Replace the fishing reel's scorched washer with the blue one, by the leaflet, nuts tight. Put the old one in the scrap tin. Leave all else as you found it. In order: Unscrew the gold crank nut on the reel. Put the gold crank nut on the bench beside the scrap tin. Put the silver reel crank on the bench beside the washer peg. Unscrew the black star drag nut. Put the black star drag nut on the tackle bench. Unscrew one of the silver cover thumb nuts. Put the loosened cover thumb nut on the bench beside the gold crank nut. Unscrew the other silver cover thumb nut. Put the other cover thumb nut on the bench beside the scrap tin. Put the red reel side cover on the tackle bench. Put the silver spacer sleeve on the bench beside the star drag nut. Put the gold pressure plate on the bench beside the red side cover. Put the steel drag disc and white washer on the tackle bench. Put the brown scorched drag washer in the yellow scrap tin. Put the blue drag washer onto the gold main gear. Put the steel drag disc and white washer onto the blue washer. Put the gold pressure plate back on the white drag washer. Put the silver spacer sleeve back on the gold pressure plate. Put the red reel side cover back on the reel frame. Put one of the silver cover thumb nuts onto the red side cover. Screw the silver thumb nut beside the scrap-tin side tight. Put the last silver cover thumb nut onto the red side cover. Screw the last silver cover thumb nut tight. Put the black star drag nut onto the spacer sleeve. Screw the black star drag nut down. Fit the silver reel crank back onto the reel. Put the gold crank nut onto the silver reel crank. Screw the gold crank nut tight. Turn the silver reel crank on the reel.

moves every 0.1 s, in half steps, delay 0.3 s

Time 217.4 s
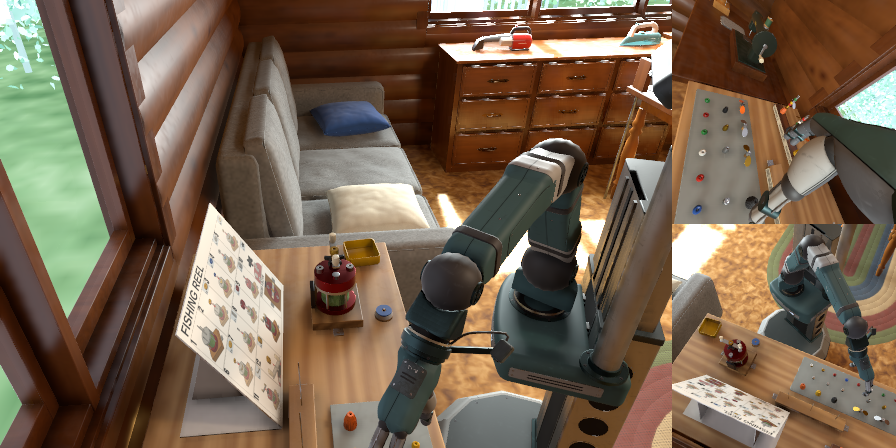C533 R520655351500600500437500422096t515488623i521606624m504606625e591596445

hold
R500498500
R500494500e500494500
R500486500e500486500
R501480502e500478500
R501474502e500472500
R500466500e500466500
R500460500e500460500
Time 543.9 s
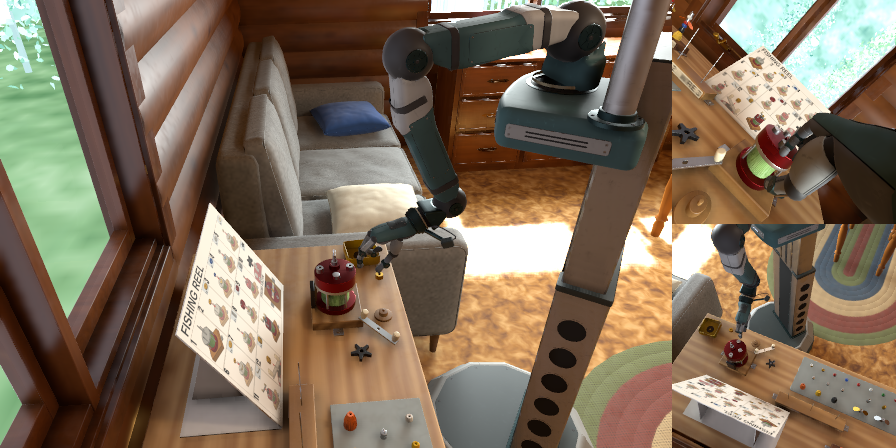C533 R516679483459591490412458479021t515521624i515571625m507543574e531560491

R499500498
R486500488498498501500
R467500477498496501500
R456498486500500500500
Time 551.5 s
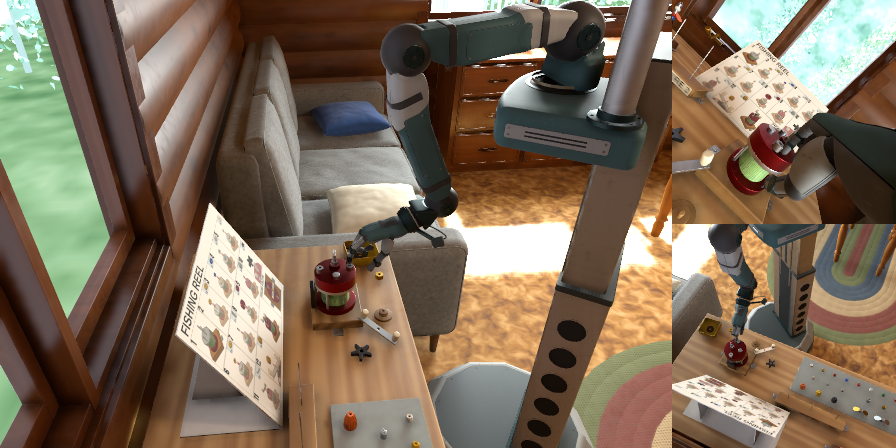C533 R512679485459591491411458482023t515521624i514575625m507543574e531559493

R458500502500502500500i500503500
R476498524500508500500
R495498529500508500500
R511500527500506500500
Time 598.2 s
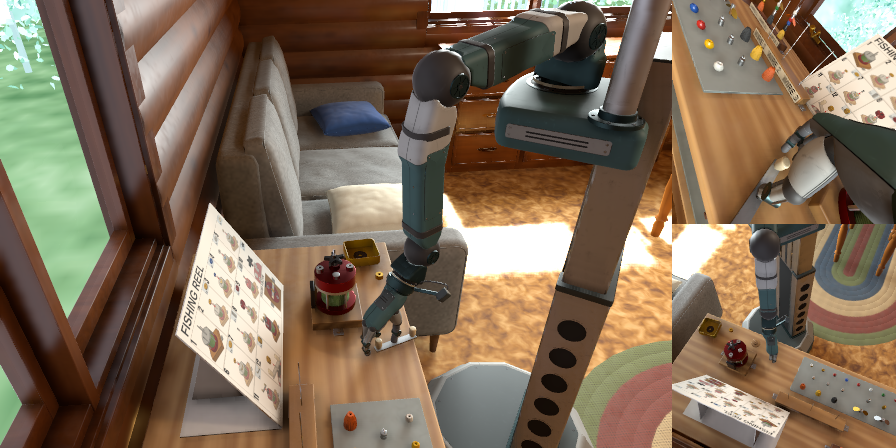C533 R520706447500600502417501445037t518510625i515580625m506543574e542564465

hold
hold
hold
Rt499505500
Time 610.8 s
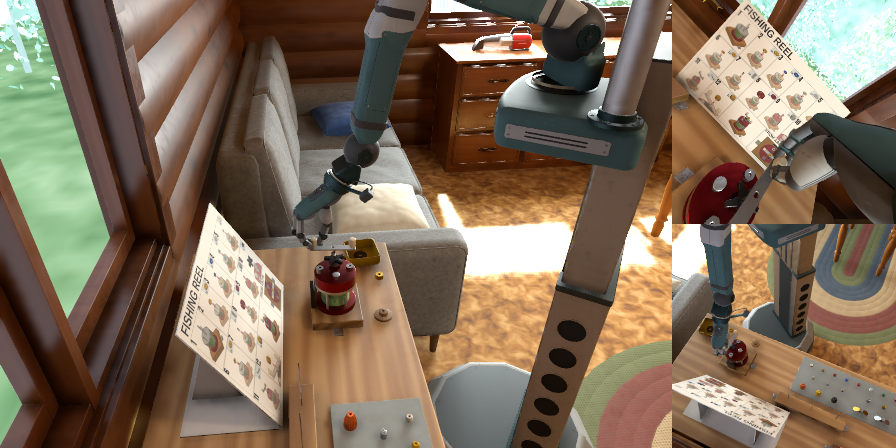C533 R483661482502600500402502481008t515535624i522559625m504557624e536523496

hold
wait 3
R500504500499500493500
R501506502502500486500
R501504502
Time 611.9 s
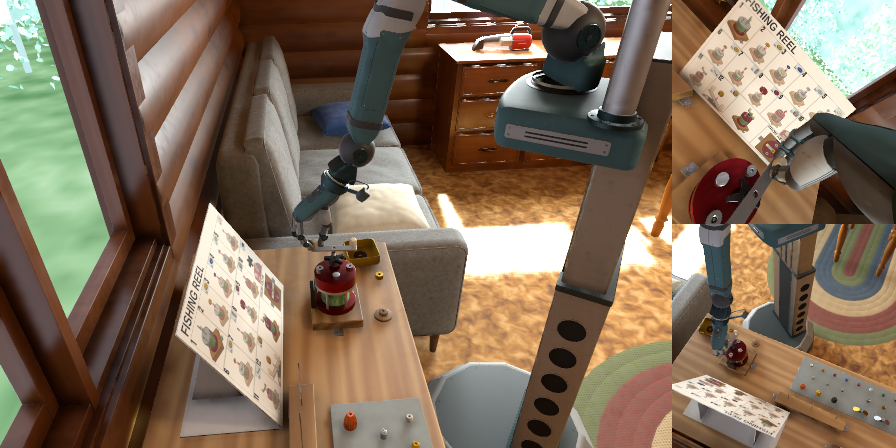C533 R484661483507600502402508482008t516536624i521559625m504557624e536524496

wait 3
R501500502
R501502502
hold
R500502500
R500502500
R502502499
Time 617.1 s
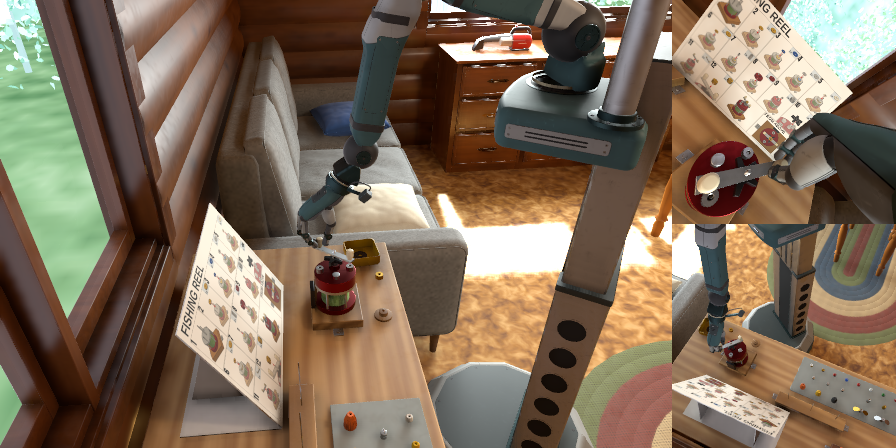C533 R486665489508600501401508486009t516535624i520559625m504559625e534526500

Rt500498500i500502500m500502500
Rt500496500i500505500m500504500
Rt499489500i500511501m500511500
Rt499489500m500511500
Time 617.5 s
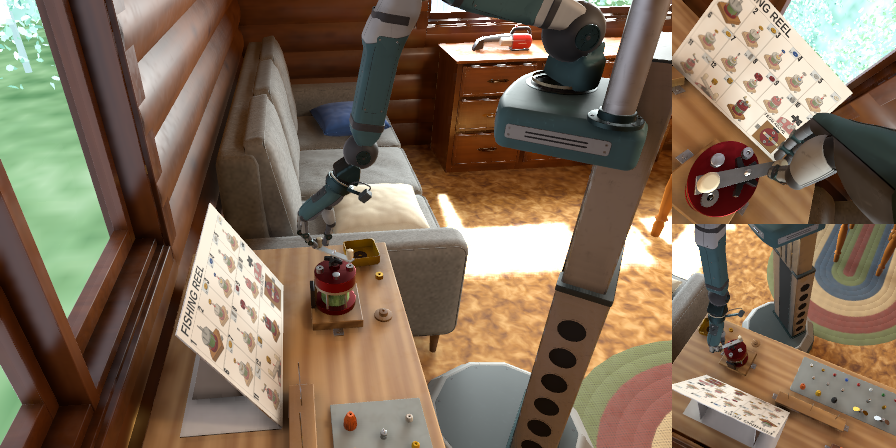C533 R486665489508600501401508486010t517534625i520559625m504559625e534526500

Rm500507500
hold
hold
hold
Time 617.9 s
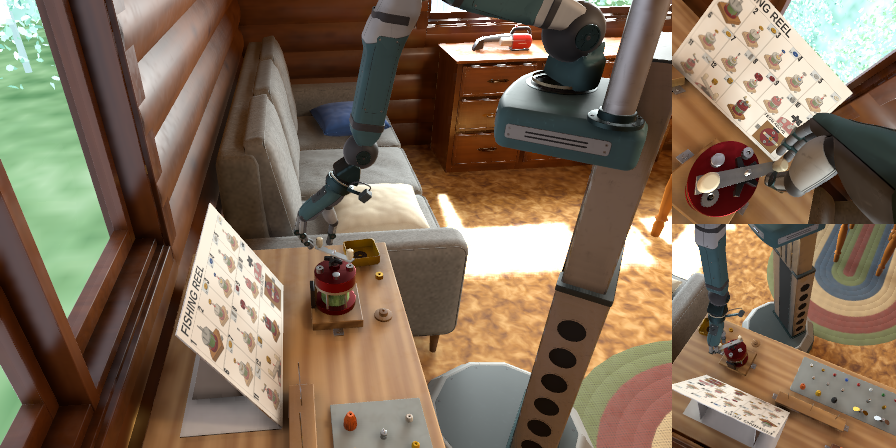C533 R486665489508600501401508486029t516525625i521569626m504569625e534526500

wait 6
R501494502
R501482502501498502500
R500472500501496504500
R502468499502496506500
R502470499502496506500
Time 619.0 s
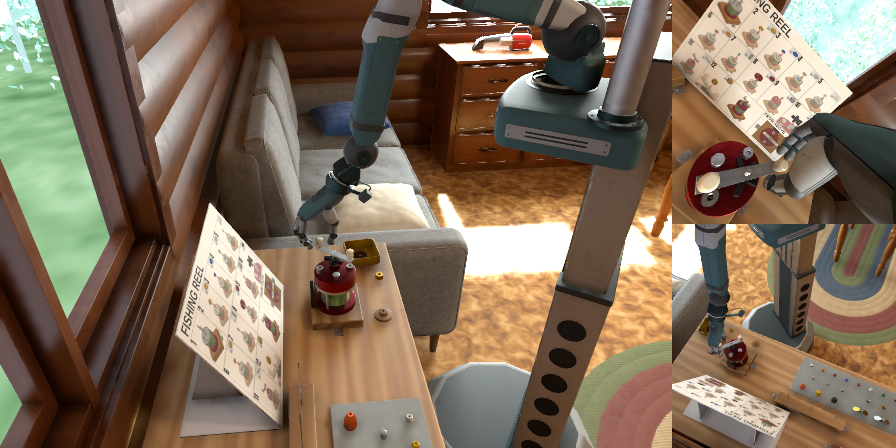C533 R486665489508600501401508486034t516522625i521571626m504571625e535526500

R501472502502496503500
R501480502501496502500
R500490500
R502498499500500500500
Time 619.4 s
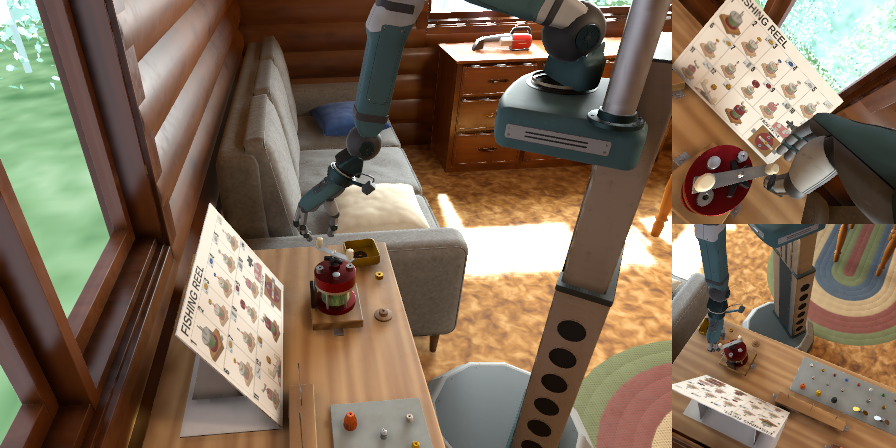C533 R486659489504600503401504484034t516522625i521571626m504571625e537521500

R500500500
hold
Ri500502500
Rt499492501i499511501m500492496
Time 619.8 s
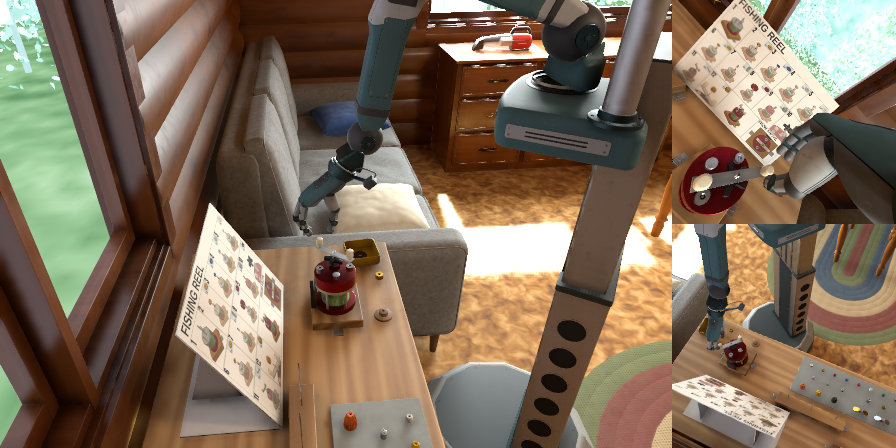C533 R486656489503600503402504482034t516522625i521571626m504571625e538518500

Rt499480501i497523501m501476477
Rt500472499i496529498m502475462
Rt500475497i496522496m502486462
Rm501496477
Rm500498491
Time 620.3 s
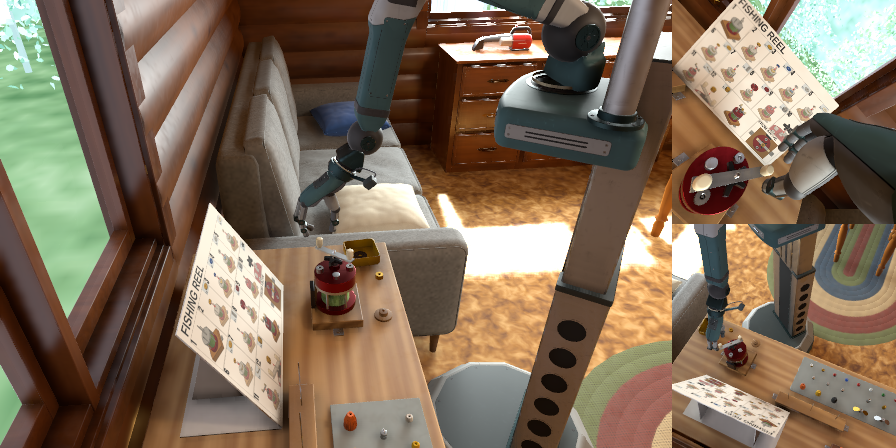C533 R486656489503600503402504482043t515513626i519583627m504559617e538518500

Rm500499494
hold
hold
hold
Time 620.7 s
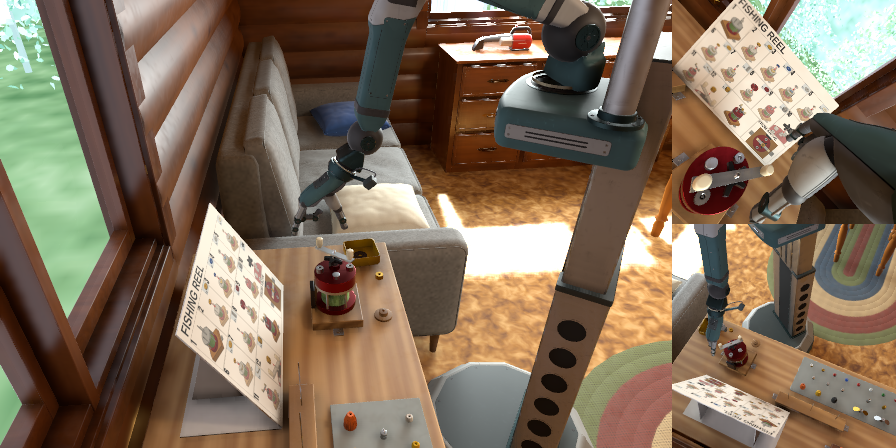C533 R486656490503600503402504482070t515489623i515605624m506544579e538518500

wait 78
R505486503t501510501i500490502
R513476507501500502500t501517501i500481502
R529480518t500516501
R546496530501502502500t500514500i500488500
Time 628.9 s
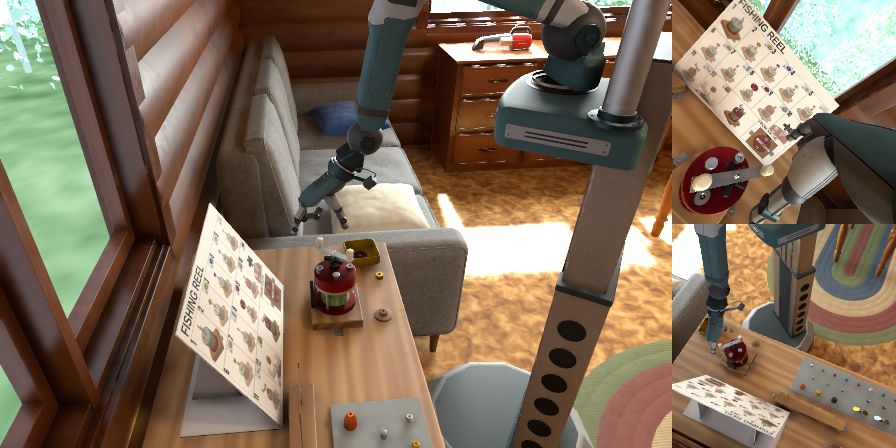C533 R486656489503600503402504482071t515488623i515605623m506543575e538518500

R566508542504502502500t500514500i500488500
R582514553504504502500t500513500i500488500
R590516557505506503500t500511500i500488500
R590520557505506503500t500509500i500495500
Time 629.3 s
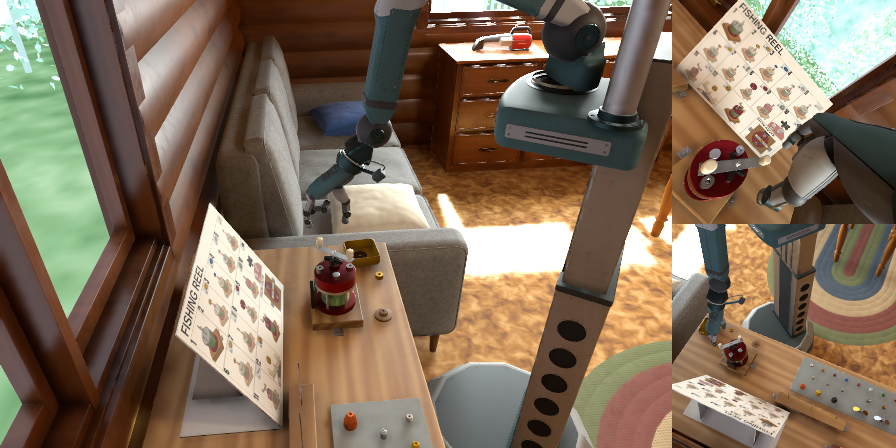C533 R492653493502600504401503483043t515507624i515586625m506543575e540514502

R585532553504506502500t500501500i500495500
R578548551504508502500t500502500
R562568543504508502500t500502499i500496499m500500499
R546584533503506500500t501514497i501486497m500500497
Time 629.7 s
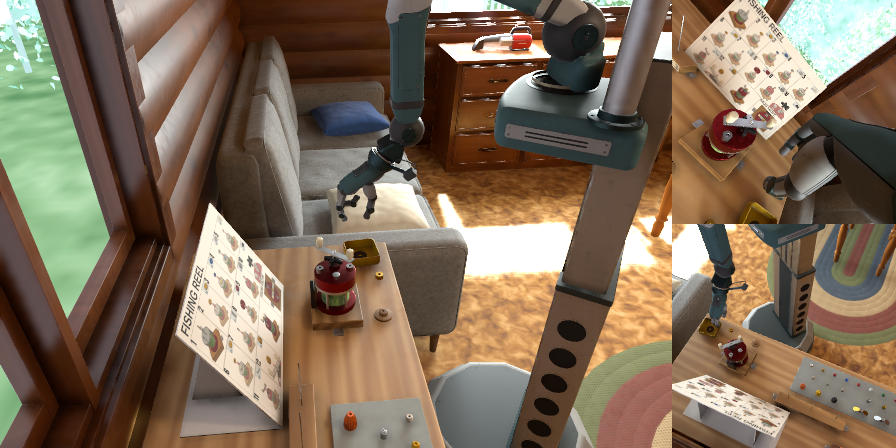C533 R509656504500600507401501486021t515521624i516572625m506543575e539515508

R528596519t500504499i500496499m500500499
R513602510t501510498i501490498m500500498
R505602503t499494502i499508502m500500502
R502596503
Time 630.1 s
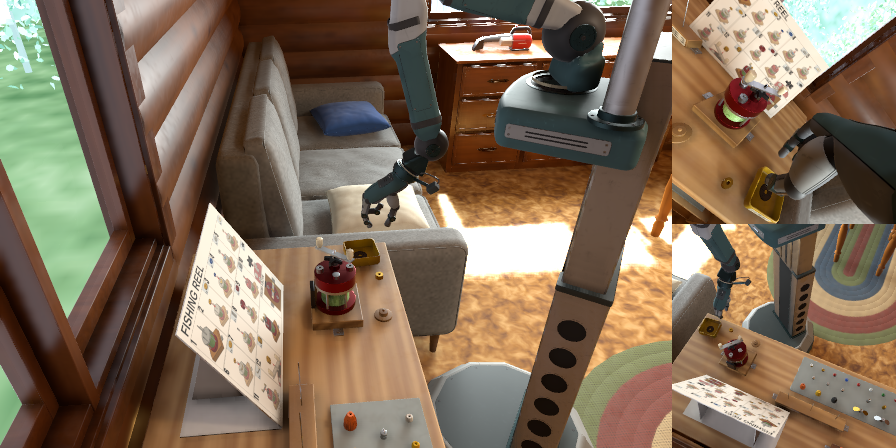C533 R522669512499600510400500491013t516526623i516565624m506543573e532530514

R501576502
R500552500
R500526500
R500508500
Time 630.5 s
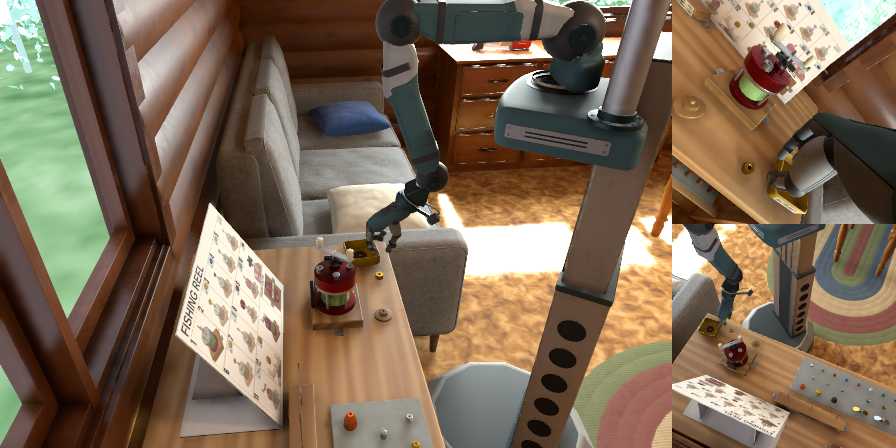C533 R524690513500599510400500492013t515527624i516567625m506543574e529553516

R500500500
R500500500500500500500
hold
hold
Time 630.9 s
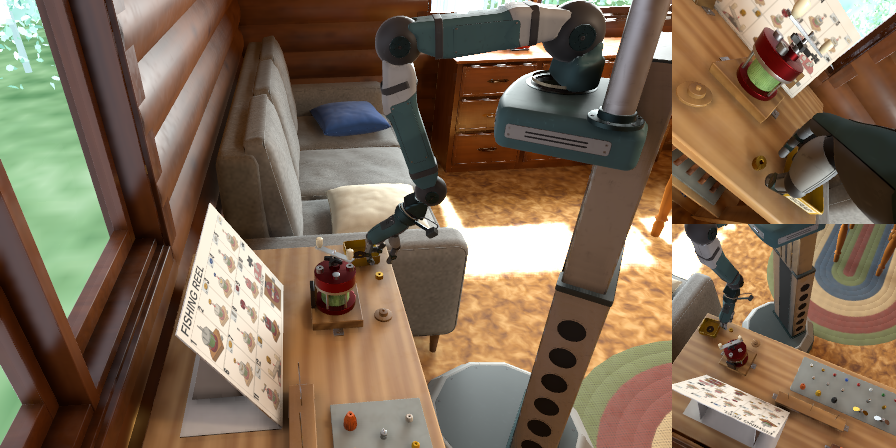C533 R524698513499599510400500492017t515524625i515569626m506543574e529560516

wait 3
R495518491500496500500
R492538483500494500500
R493544485
R498536494
R499522498
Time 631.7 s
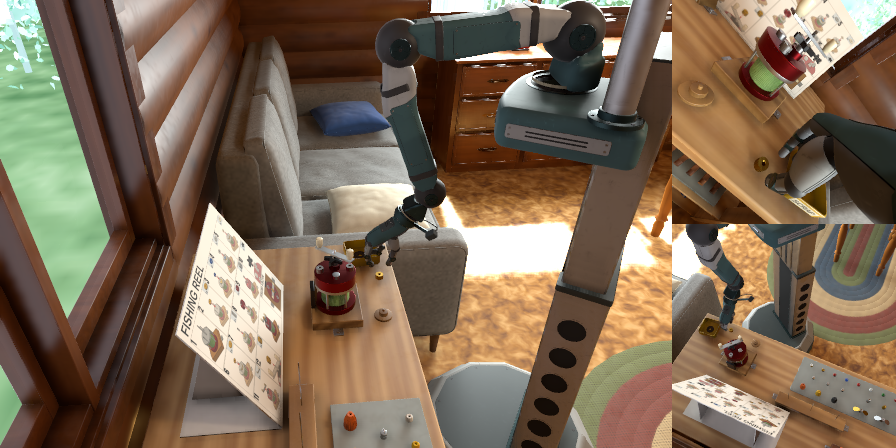C533 R524700512499599511400500490017t515524625i515569626m506543574e529561515

R500508500
hold
hold
Rt500507500i500494500
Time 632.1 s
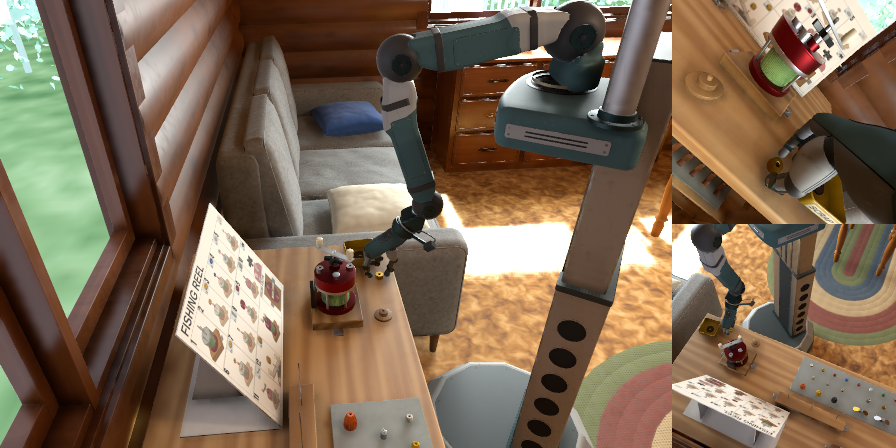C533 R523706511499599510401500489017t515524625i515569625m506543574e530568513

Rt500504499i500497499
Rt501509498i501492498m500500498
Rt502512497i502487497m500500497
Rt501512497i501488497m500500497
Rm500500497
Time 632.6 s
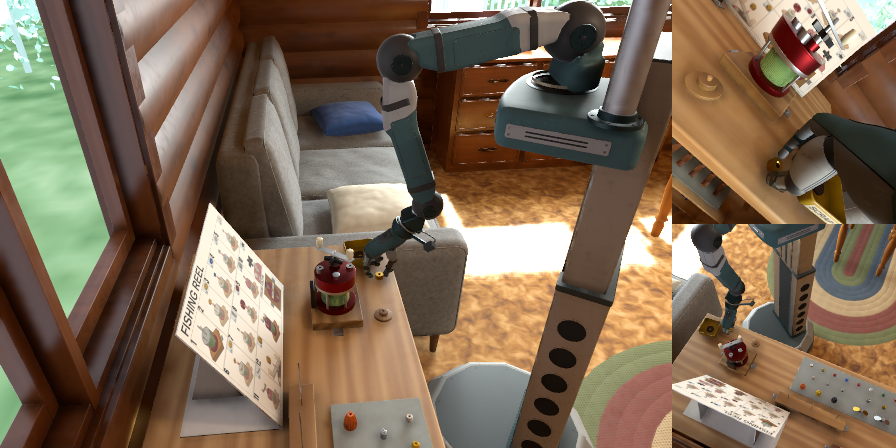C533 R523706511499599510401500489012t515528624i515566626m506543574e530568513

Rt500508498i501492498m500500497
Rt500502500i500499500m500500497
Rt500502500i500499500m500500497
Rt500493503i499507503m500500506
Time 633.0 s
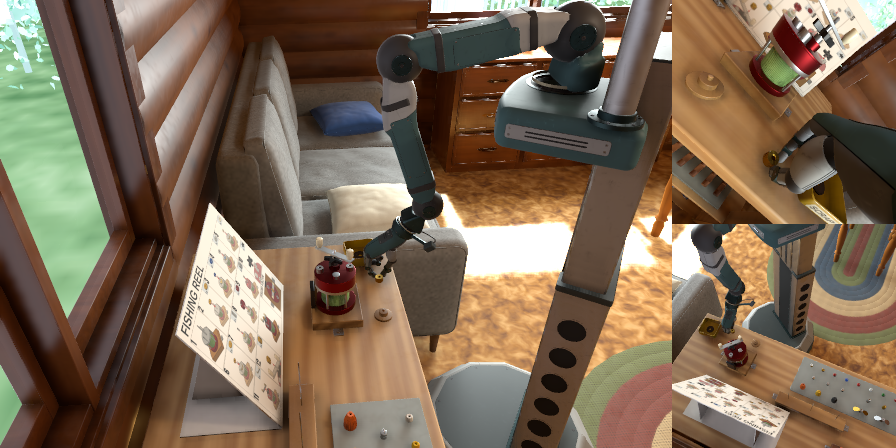C533 R523706511499599510401500489000t516538622i517555623m506543571e530568513

Rt500498501i500502501m500500505
Rt499497502i499503502m500500505
Ri500502500
Rt500497501i499504501
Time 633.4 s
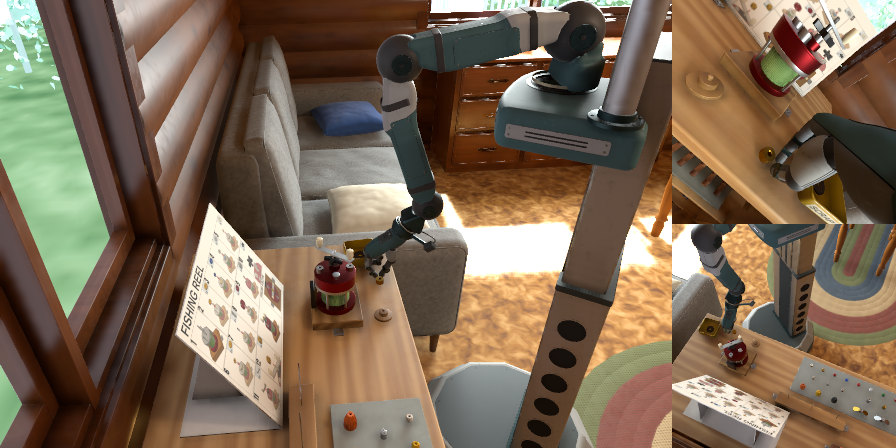C533 R523706511499599510401500489000t516537623i516557624m507543571e530568513

Rt500491500i499509500
Rt500488500i499510500
Rt500489500i499509500
Rt500492500
Rt500494500
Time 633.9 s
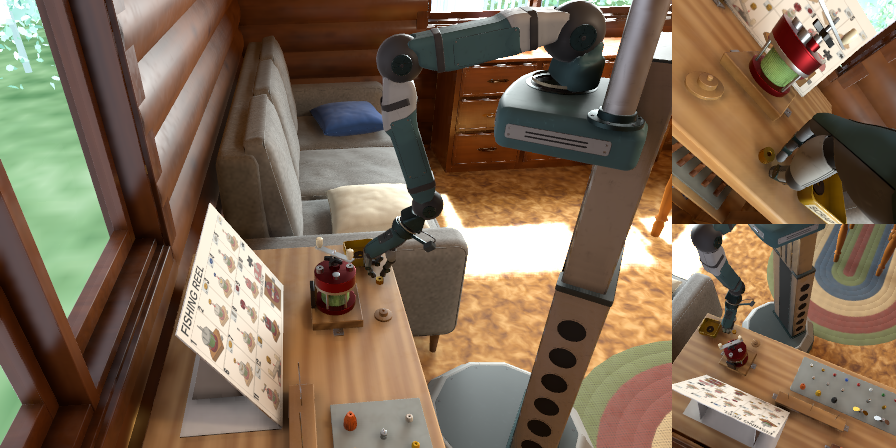C533 R523706511499599510401500489003t515534624i516561625m507543574e530568513

Rt500497500
Rt500500501i500501501
Rt500502500
Rt501509499i501493499m500500499
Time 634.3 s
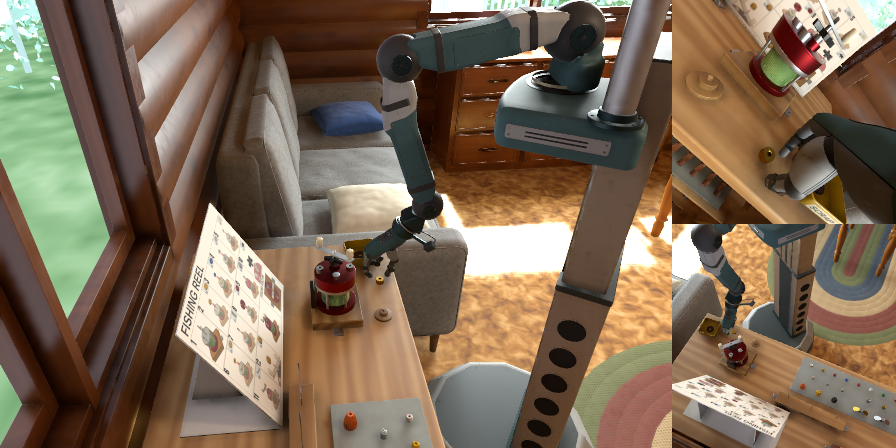C533 R523706511499599510401500489019t515523624i515569625m507543574e530568513

Rt501516497i502487497m500500497
Rt500499500i500501500m500500501
Ri499507501
hold
R499500493497502500500i499505501
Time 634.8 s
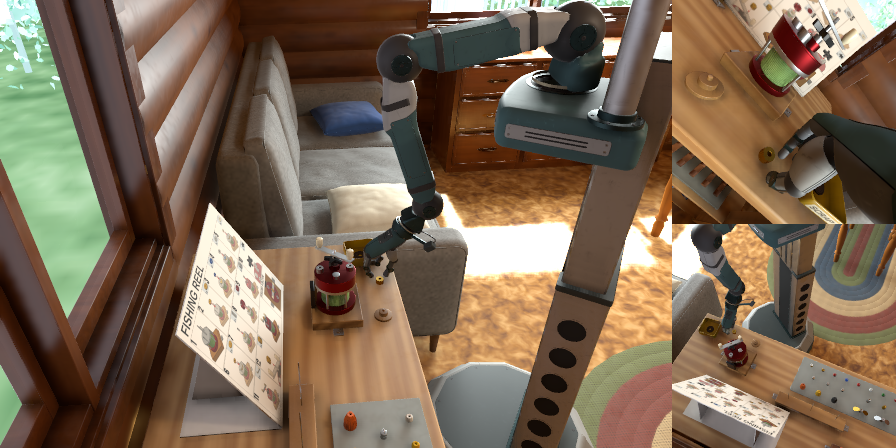C533 R523706511499599510401500489008t516530623i516563624m507543573e530568513

R499500488494504499500
R500500484494504499500i500503500
R500500484493504501500i500502500
R500500484493504501500
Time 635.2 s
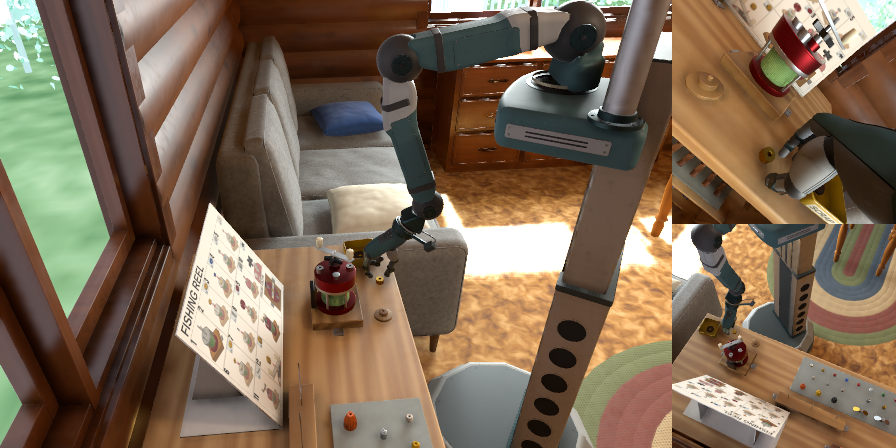C533 R523706511499600510401500490017t515524624i515569625m507543575e530568513

R499500486494504499500i500499500
R500500490496502498500
R499500496497502500500
Ri500499500
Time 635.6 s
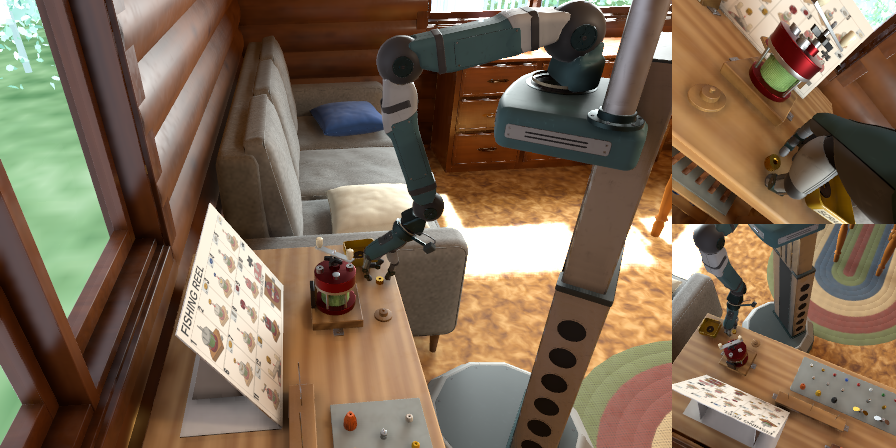C533 R523706507499600505400500493019t515524624i515571625m507543575e530568510

hold
Ri500499500
hold
hold
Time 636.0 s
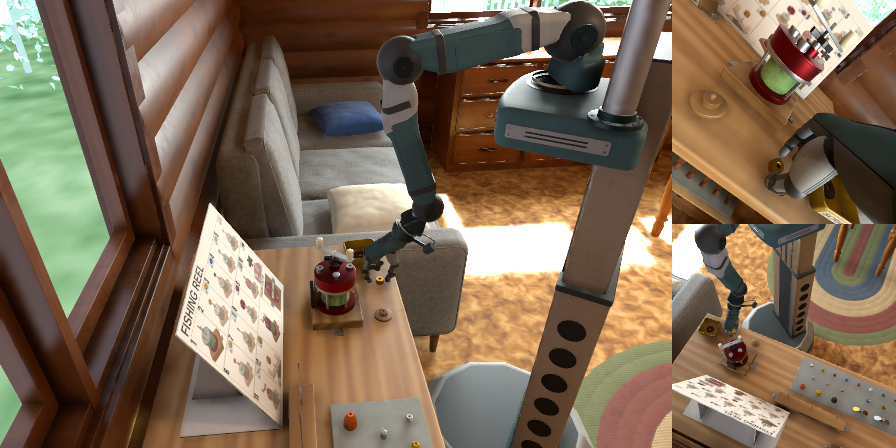C533 R523706506500600503400500495018t515524624i515570625m507543575e530568509

Rt500511500i501488500
hold
Rt500501500i500498499
Rt501505499i501495498m500500498
Rt501510497i501490497m500500497
Rt501513496i501487496m500500497
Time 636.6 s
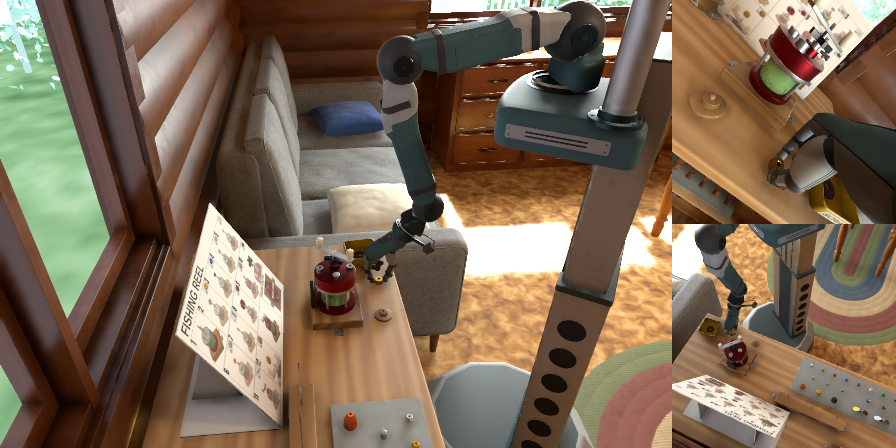C533 R523706506500600503400500495007t515531625i516563626m507543575e530568509

Rm500500497
Ri502488496m500500497
Rm500500497
Rm500500497
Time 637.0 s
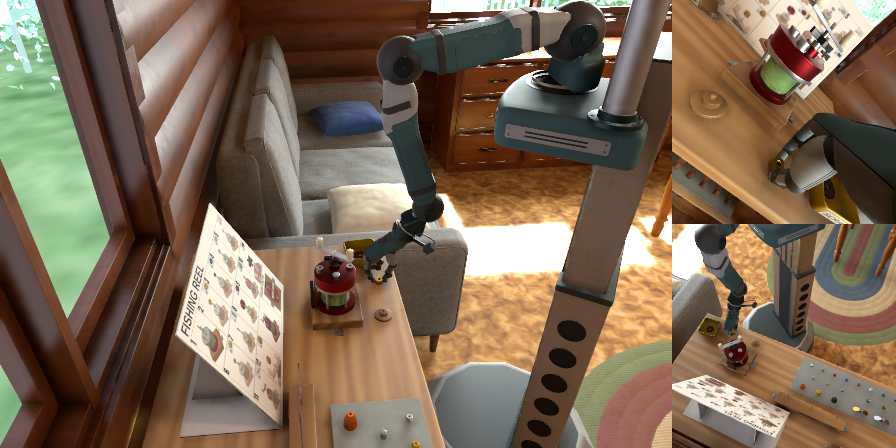C533 R523706506500600503400500495005t515532624i515561625m507543572e530568509

Rm500500497
R500498500
R500496500m500500497
R500490500
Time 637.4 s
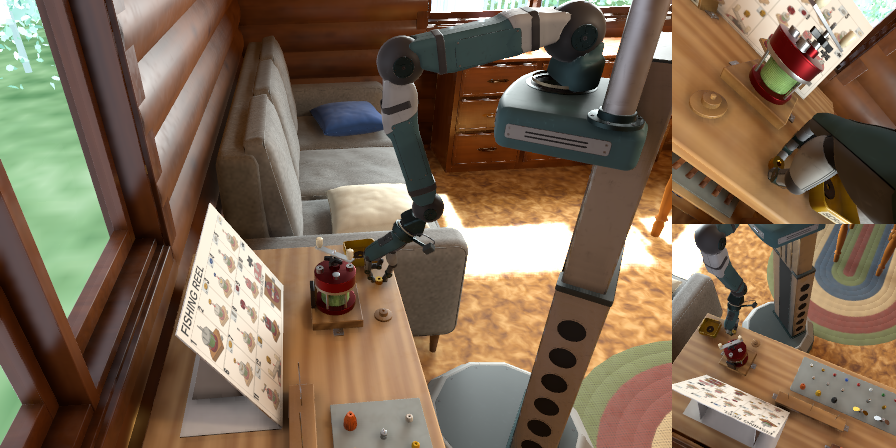C533 R523706506500600503400500495005t515532624i516561625m507544568e530568509

R500484500
R500484500m500501498
R501490502
hold
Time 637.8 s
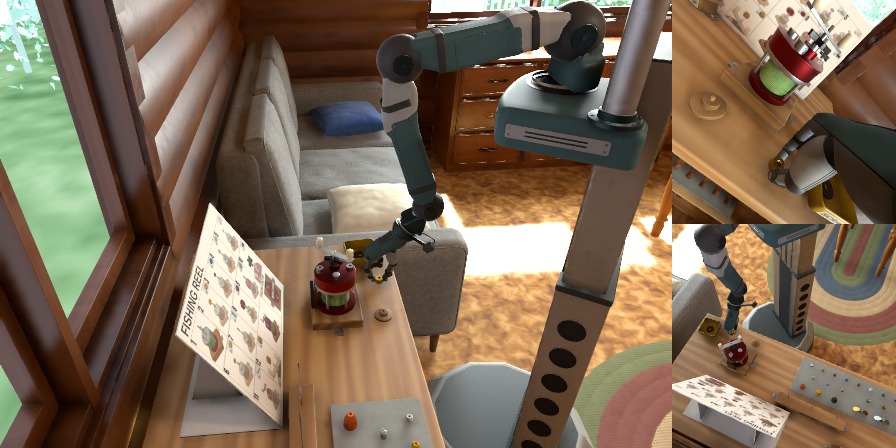C533 R523705506500600503400500495005t515532624i516561625m507544565e530567509

R500500500
hold
hold
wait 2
R500478500
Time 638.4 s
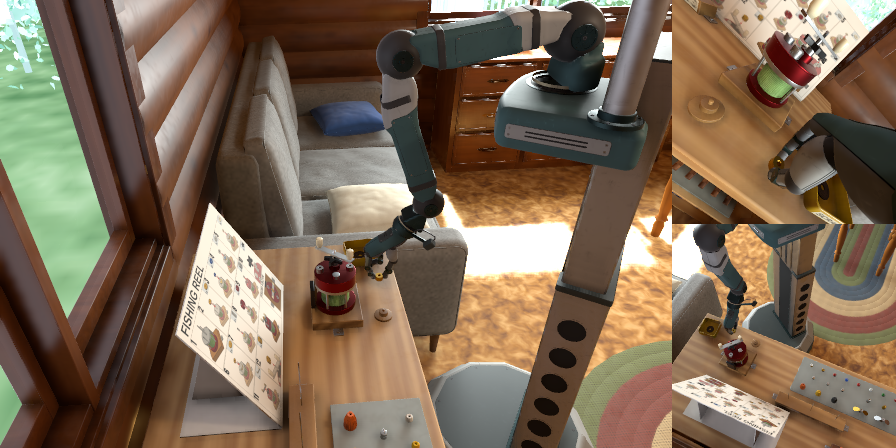C533 R523703506500600503400500495006t515532624i516561625m507545563e529565509

R500454500
R500426500
R501410502
R500400500
R499398498
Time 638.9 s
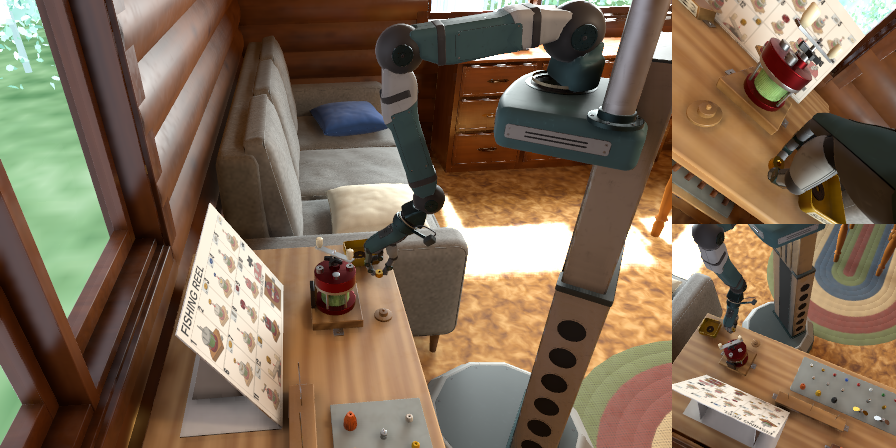C533 R523699506500600503400500495006t515532624i516561625m507545563e529561509

R492400493500498500500
R485406487502494499500
R469420476502492499500
R454436465502488499500
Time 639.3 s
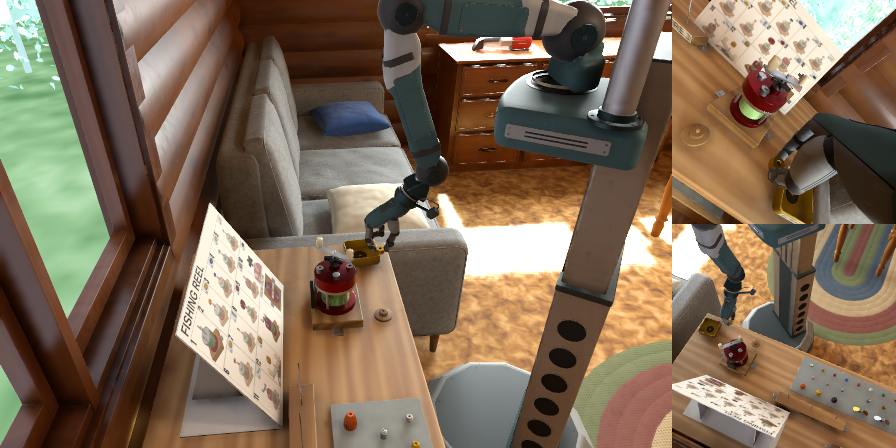C533 R523679506500600503400500495006t515532624i516561625m507545563e530541509

R438456450500486500500t499511497i502488496
R426472441501484502500
R422484436501484502500
R426492438502484499500
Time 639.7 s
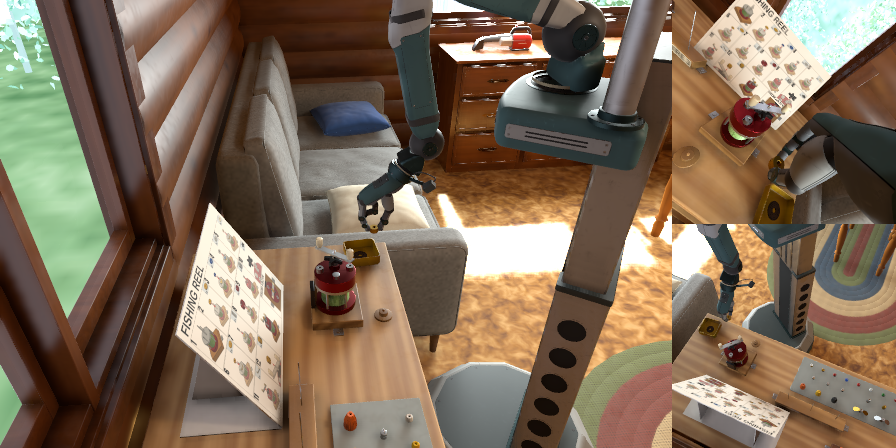C533 R517662501500600504401500489006t515532624i516561625m507545563e536522506

R439498448502488499500
R455506462500492500500
R473520475
R487528487500498503500
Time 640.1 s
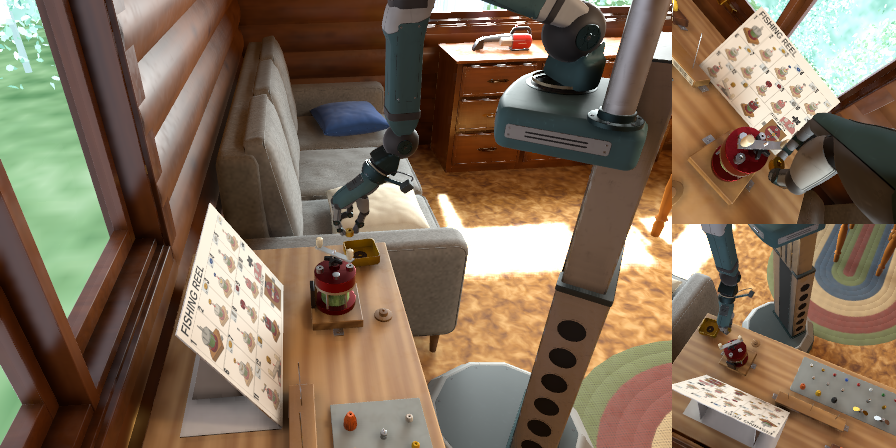C533 R501658489499600505403500478006t514532624i516561625m507545563e538518498

R496520495
hold
R500500500500500500500
hold
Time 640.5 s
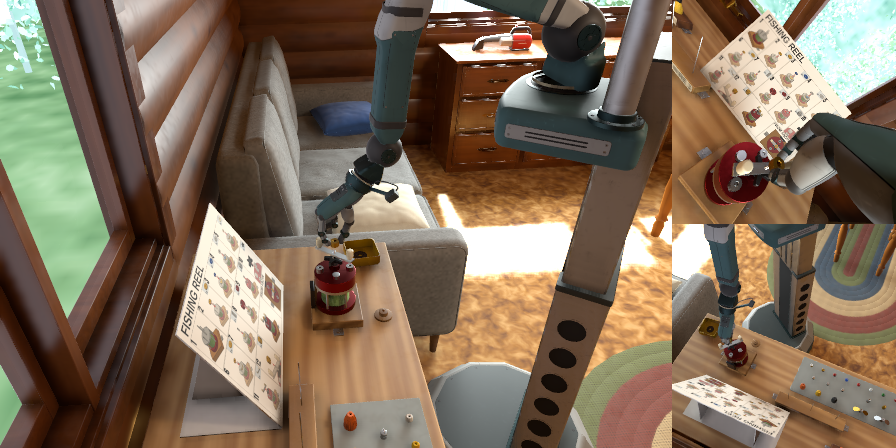C533 R495662484499600505403500474006t514532624i516561625m507545563e537522495

hold
hold
hold
Rt502511497
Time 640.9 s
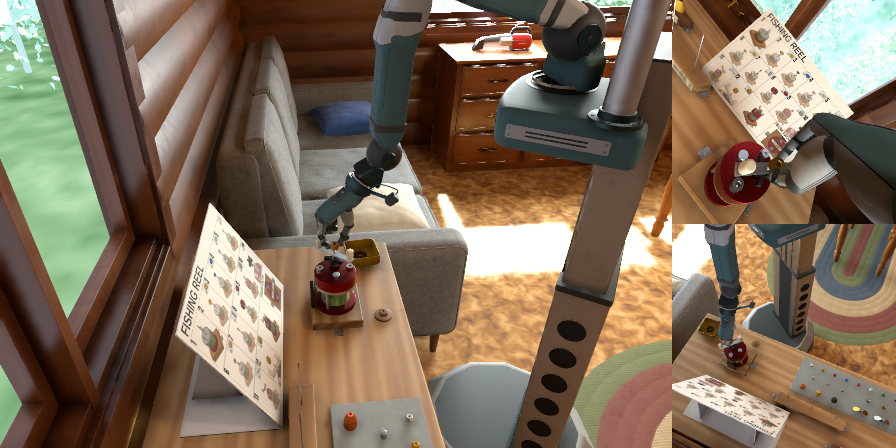C533 R495663484499600505404500474006t514532624i516561625m507545563e536523495

hold
hold
R500502500
R499504498
hold
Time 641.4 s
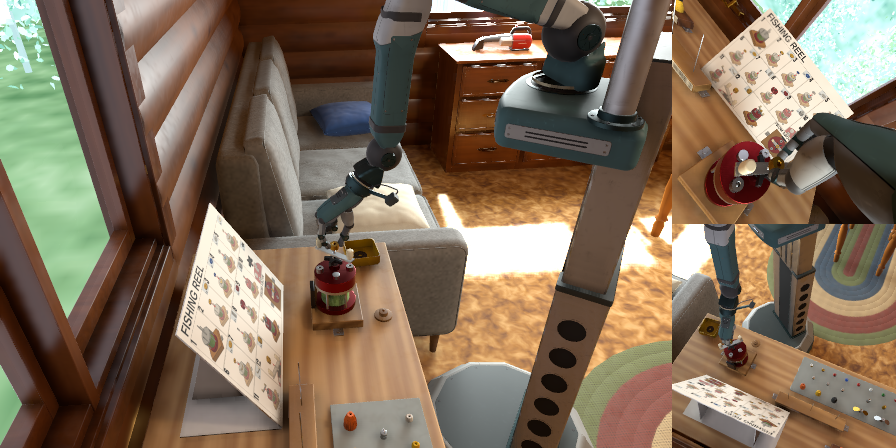C533 R494663484499600505404500474006t515532624i516561625m507545563e536523495

R500502500
R502504499
hold
R500502500
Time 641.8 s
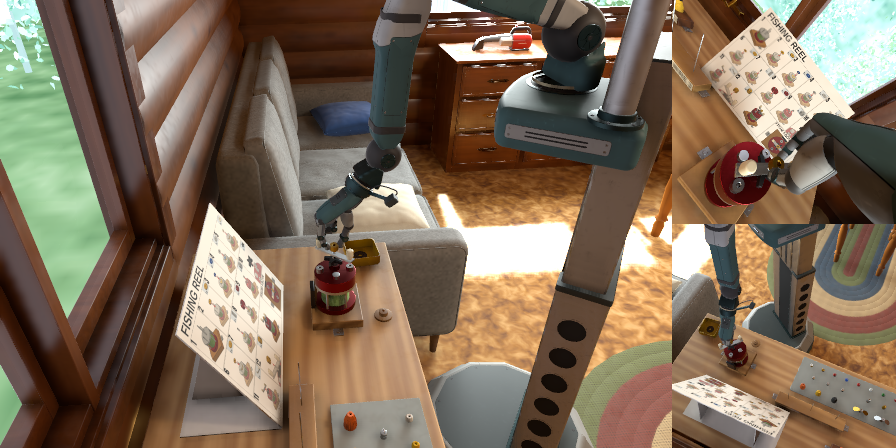C533 R494663483499600505404500474006t515532624i516561625m507545563e536524495

R500500500
R500500500
R498500501
hold
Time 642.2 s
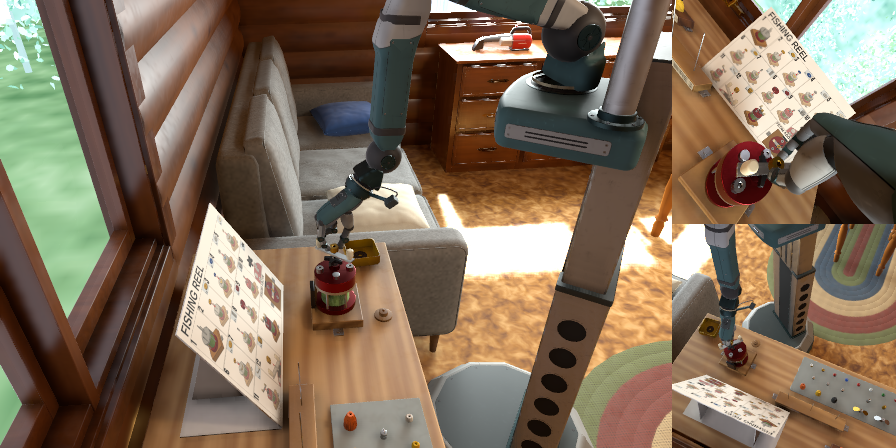C533 R494664483499600505404500474006t515532624i516561625m507545563e536524495

R501502502
hold
R503500500
R502500499
hold
